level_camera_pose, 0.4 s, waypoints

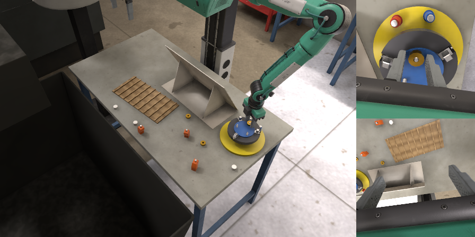R -232 623 1110, 0 100 0, -65 0 76, 110. L 336 1070 883, -1 100 0, 40 0 -92, 34. Base. Camera 2023, 0 76 65, 100 1 0
R442656527500600500435500576110 L584768471499600500540500408034 B500500500

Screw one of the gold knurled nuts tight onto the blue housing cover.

L584768471499600500595501470034
